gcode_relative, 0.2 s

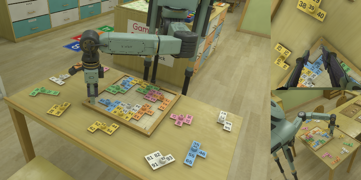R 748 -200 57, -1 0 -100, -87 -49 1, 40. Base. Camera 1390 179 603, -79 -24 -56, -34 94 8

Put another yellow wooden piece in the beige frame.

G91 G1 X26.4 Y-39.3 Z-0.1 A-0.2 B0.1 C-3.5 S39.7
